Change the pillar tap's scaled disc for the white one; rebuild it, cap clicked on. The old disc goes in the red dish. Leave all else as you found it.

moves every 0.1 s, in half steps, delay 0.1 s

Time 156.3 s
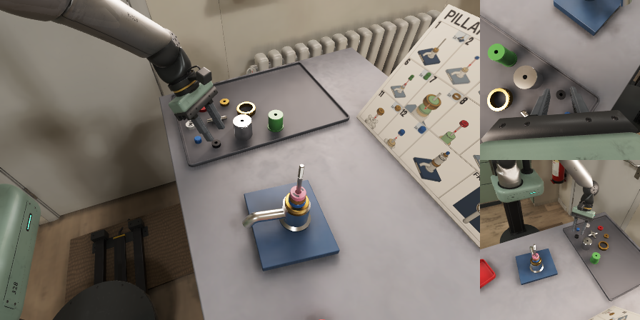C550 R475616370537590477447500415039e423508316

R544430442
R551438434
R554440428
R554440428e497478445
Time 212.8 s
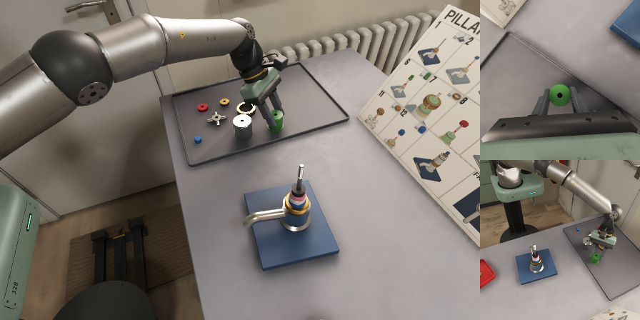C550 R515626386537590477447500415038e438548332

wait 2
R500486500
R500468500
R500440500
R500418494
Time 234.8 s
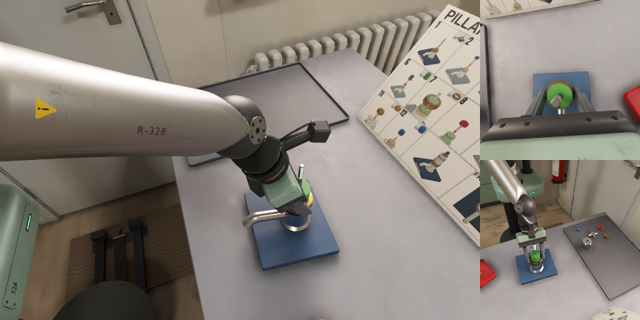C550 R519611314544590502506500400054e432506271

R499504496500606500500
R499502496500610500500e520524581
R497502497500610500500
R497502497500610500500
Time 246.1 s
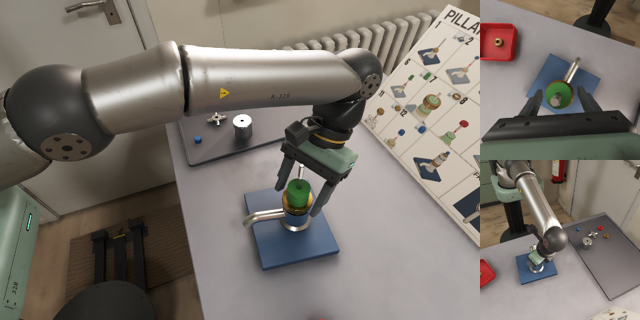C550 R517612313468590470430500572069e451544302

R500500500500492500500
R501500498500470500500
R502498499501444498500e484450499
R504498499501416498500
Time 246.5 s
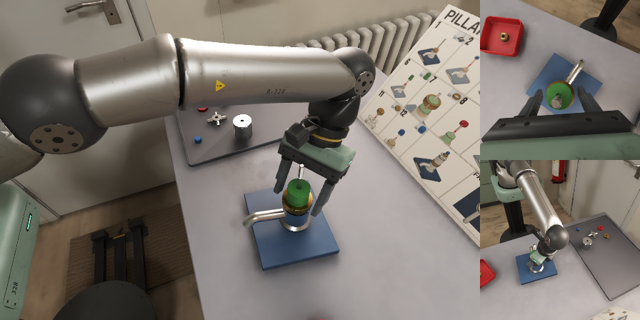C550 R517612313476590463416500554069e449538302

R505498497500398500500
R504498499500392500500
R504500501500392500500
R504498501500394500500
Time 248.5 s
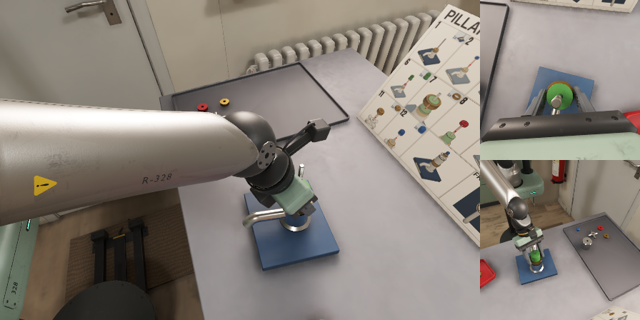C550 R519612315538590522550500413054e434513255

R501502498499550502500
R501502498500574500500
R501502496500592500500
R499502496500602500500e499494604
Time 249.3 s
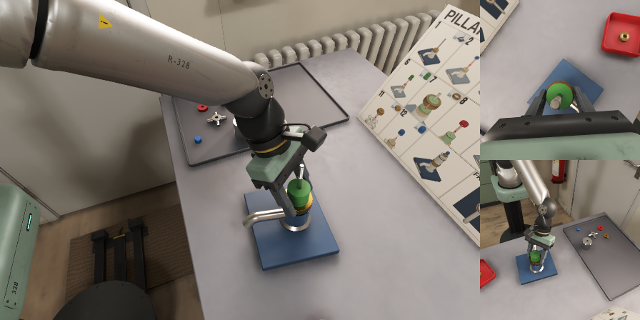C550 R518612313530590468427500432054e435511293

R496502499500610500500
R496502499500610500500
R496502501500608500500
R496502501500608500500
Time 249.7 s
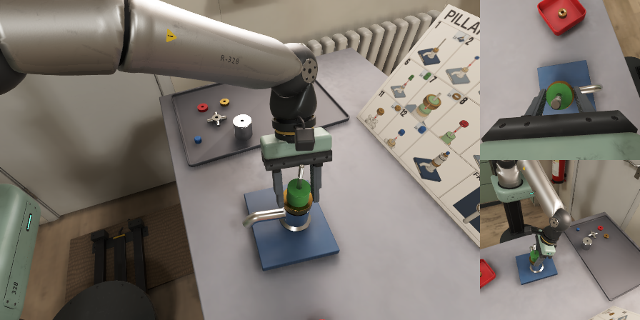C550 R517612313496590456400500508054e443526302

R495502503500606500500
R497502503500588500500
R499502504500564500500
R499502502500536500500
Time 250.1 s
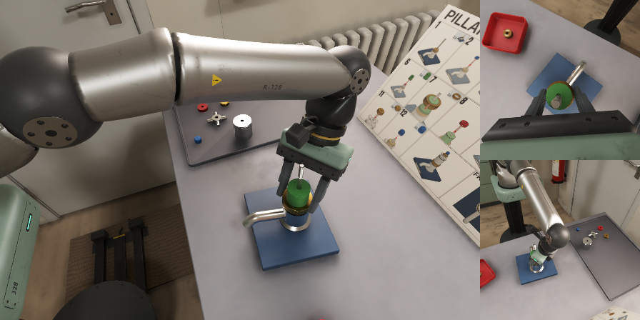C550 R517612313470590468426500567054e450542303

R499502502500514500500
hold
hold
R499502502501500498515
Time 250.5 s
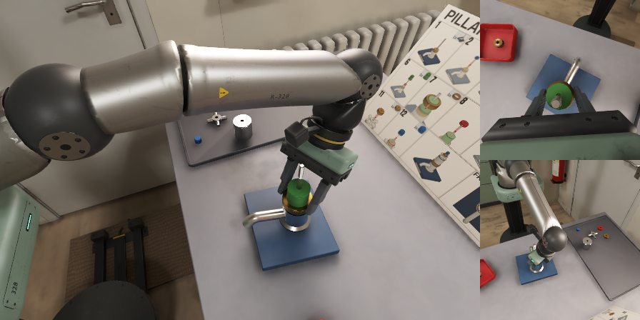C550 R517612313468590469430500572054e451544302

hold
hold
R502500499
R502498499500490500500
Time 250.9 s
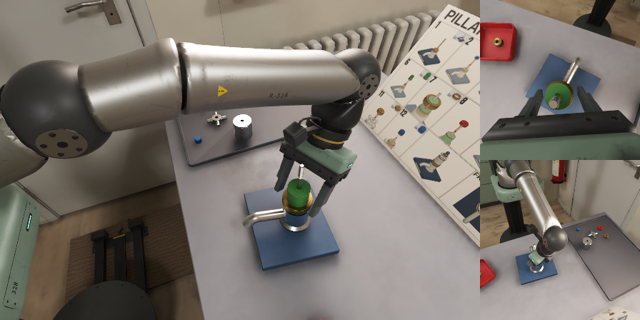C550 R517612313469590470430500572069e451543302

R501500498500468500500
R501500498500440500500
R502498499500414500500e471428500
R504498499500398500500
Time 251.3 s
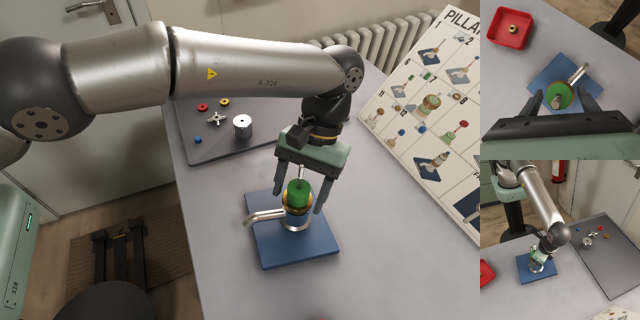C550 R517612313484590459407500536069e447533303

R504498499500392500500
R506498502500392500500
R506498502501392498500
R503500503501392498500e465434450
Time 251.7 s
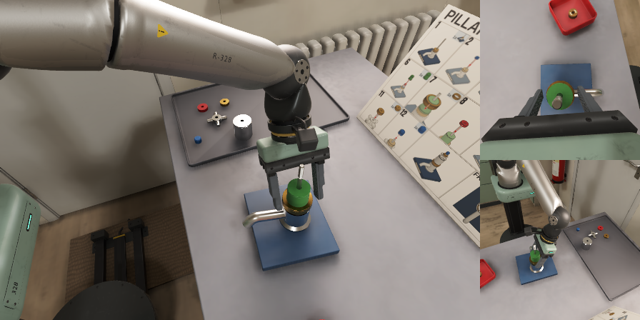C550 R518612313519590461410500455069e437515298

R501500502500392500500
R503500503500392500500
R503500505502392501500
R501500504502396501500
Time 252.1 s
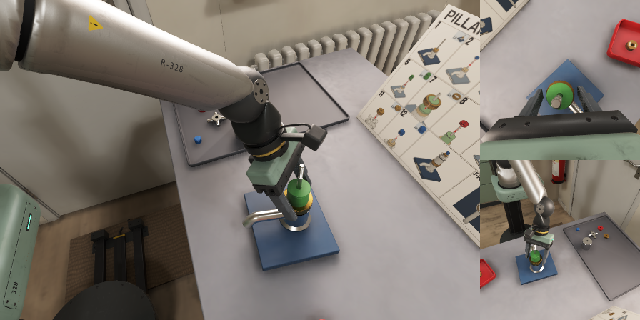C550 R519612314542590488473499404069e432505283

R501502502502400501500
R501500504502406501500
R502500501502424501500
R502498501502448501500
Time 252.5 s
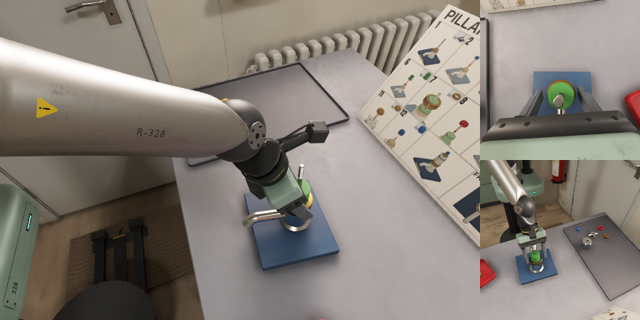C550 R518612315540590517540499409069e433510260

R502500501502474501500
R502502501502492501460
R502500501500500500460
R500500500500500500490
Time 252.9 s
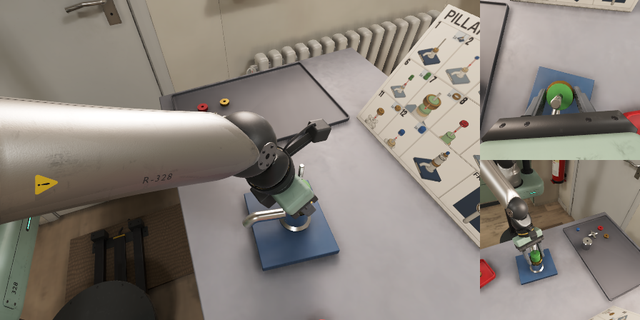C550 R519612315538590522551500414054e434513255

R500500500500500500490
R500500500500508500490
R500502500500528500500
R501502498500552500500
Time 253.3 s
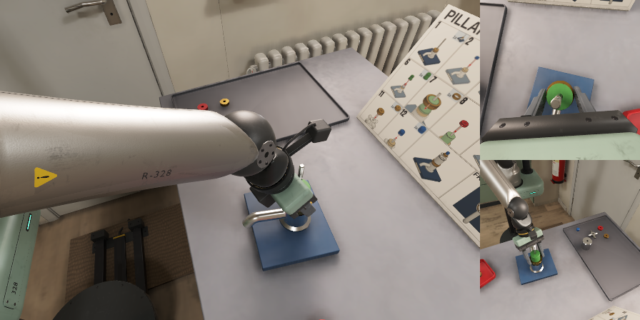C550 R519612314540590519543500410054e434511259

R501502498500576500500
R501502496500594500500e490474614
R499502496499602502500
R499502496499608502500
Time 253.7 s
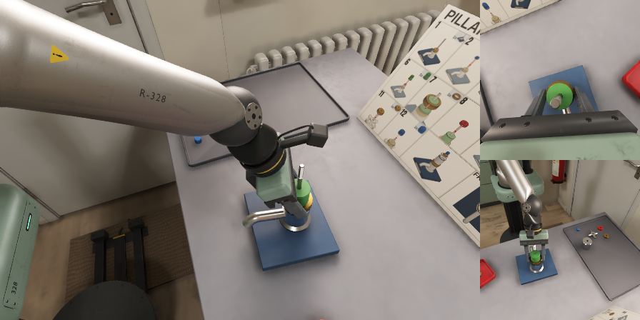C550 R519612314543590491478500402054e432505282

R499502496500610500500
R497502497500610500500
R497502497500610500500
R497502497498610499500
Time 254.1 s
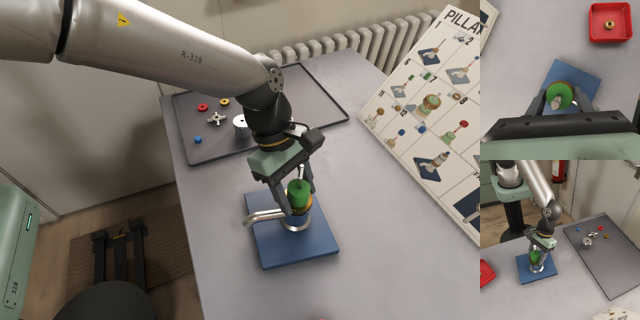C550 R518612313521590463413500450054e437514297

R496502499498608499500
R496502499498608499500
R496502501500610500500
R496502501500606500500
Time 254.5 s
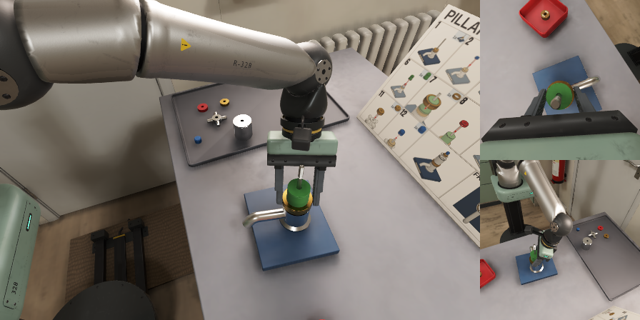C550 R517612313487590458405500531054e446531304

R497502503500586500500
R498502501500562500500
R499502502500534500500
hold
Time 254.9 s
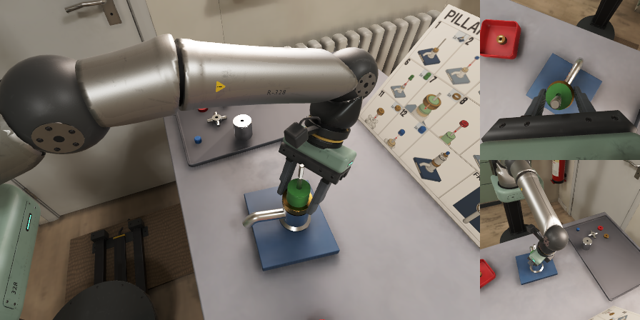C550 R517612313469590469430500571054e450543303

hold
R499502502500500500515
hold
R500500500
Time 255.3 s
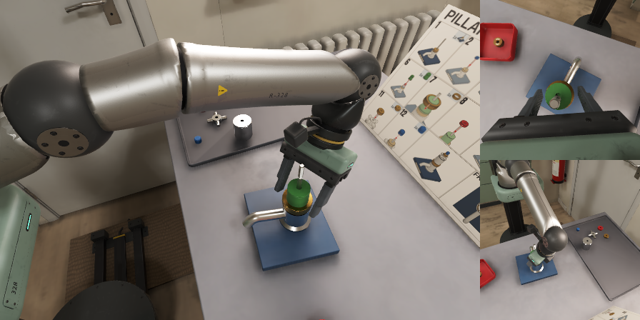C550 R517612313469590469430500571069e451543303

hold
R501500498500496500500
R501500498500478500500
R502500499500454500500
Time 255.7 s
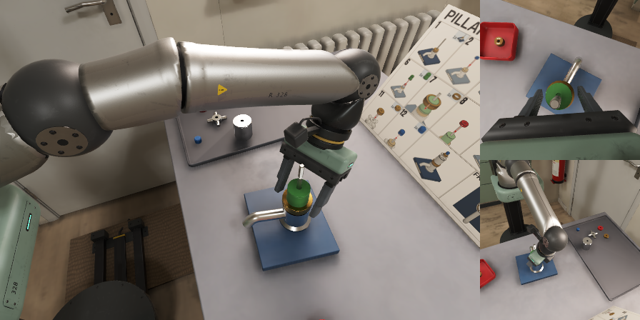C550 R517612313471590467425500566069e450542303

R502498499500424500500e475436501
R504498499500402500500
R504498499500394500500
R504500501500392500500
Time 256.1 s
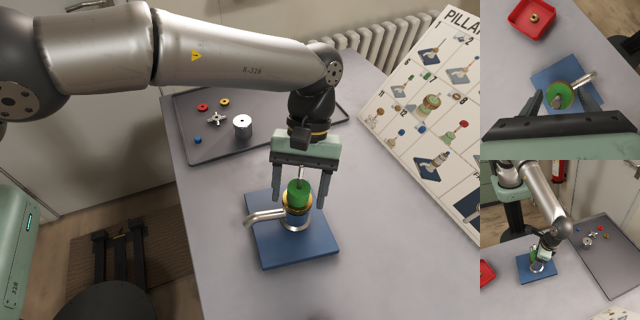C550 R518612313498590456400500504069e443526303

R504498501500392500500
R504498501501392498500
R503500503502392501500
R503500503502392501500
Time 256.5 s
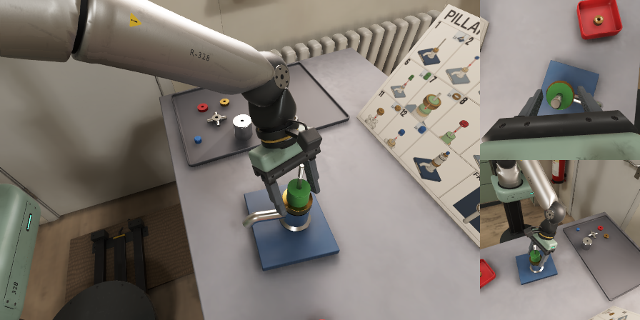C550 R518612313531590469430500429069e434510294

R503500505500392500500
R501500504500392500500e490480407
R501502504502396501500
R501502502502402501500
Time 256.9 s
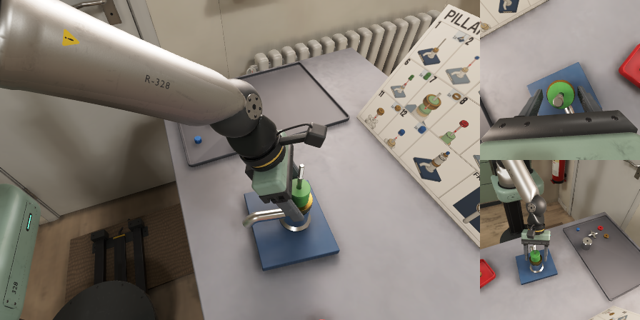C550 R518612314543590501504499400069e431505275

R501500502502418501500
R502498501502438501500
R502498501502462501500
R502500501502486501460
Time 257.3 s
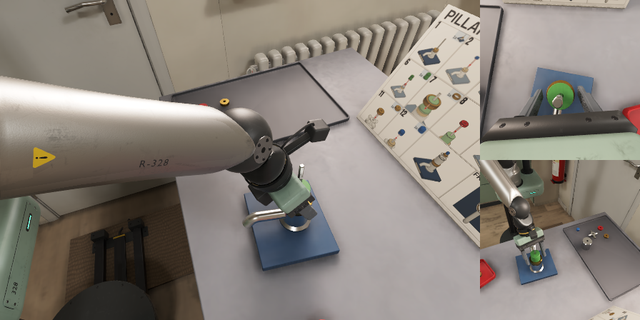C550 R518612315538590521550499414069e434512256

R502502501502498501460
R500502500500502500460
R500502500500502500490
R500502500500502500490
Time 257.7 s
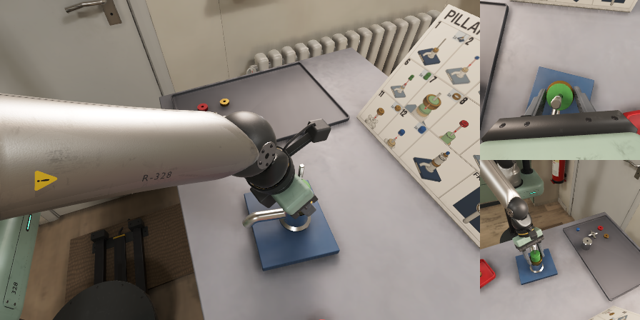C550 R519612315538590522551500414054e434513255

R500502500500518500490
R501502498500542500500
R501504498499568502500
R501502496499588502500
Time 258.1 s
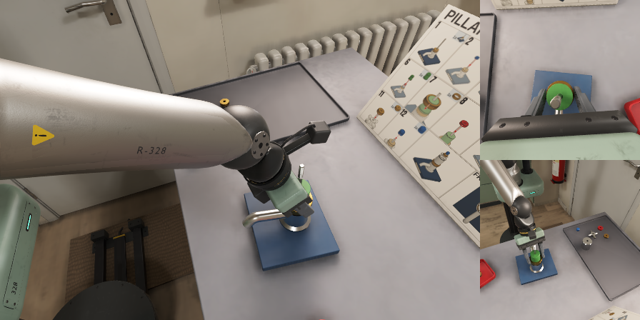C550 R519612314543590511523500403054e432507268

R499502496500600500500
R499502496498606499500
R497502495498610501500e517526584
R497502497499610502500
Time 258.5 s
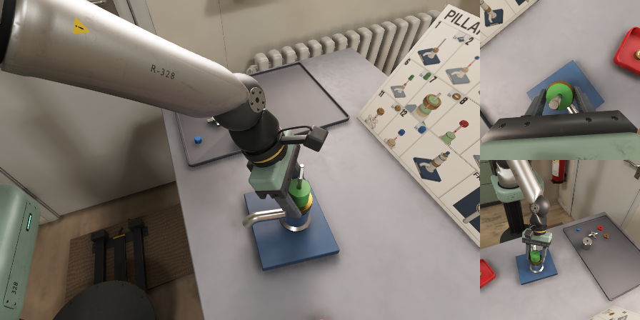C550 R519612313537590478448500415054e432507290

R497502497500610500500
R496500499498610499500
R496500499498610499500
R496500501500610500500
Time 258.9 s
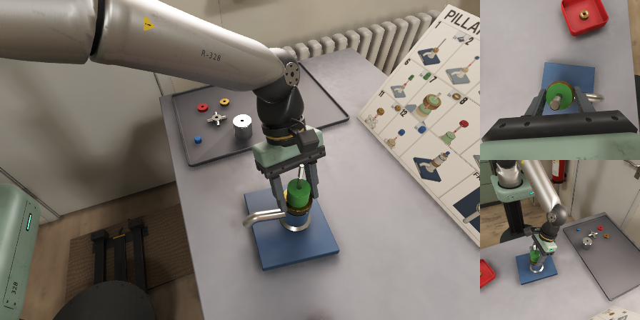C550 R518612313508590457402500482054e440520302

R496502501500608500500
R495502503500608500500
R497500503500594500500
R497500503500572500500
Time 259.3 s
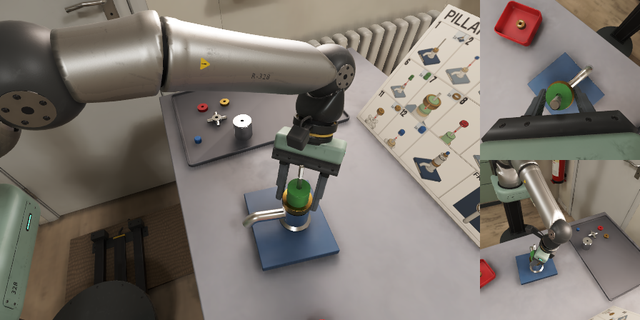C550 R517612313475590464417500556054e448538304

R499500502500544500500
R499500502500518500500
hold
hold
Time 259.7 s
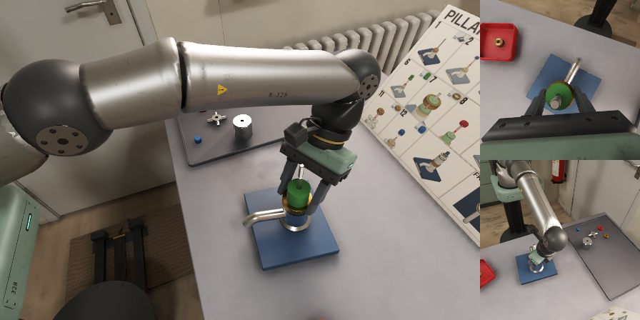C550 R517612313469590469430500571054e450543303

R499500502500502500515
hold
hold
hold
R502500499500494500500
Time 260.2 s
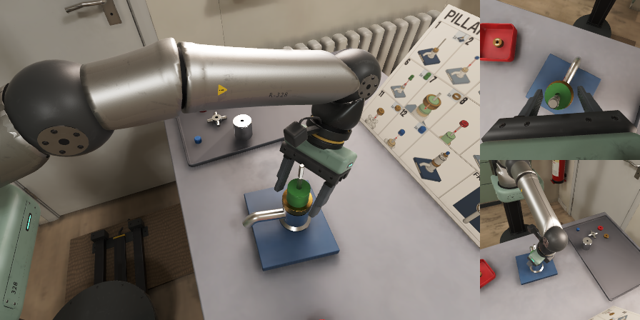C550 R516612313468590469430500572069e450543303

R502500499500474500500
R502500499500450500500
R502500499500422500500
R502500499500402500500e462414495
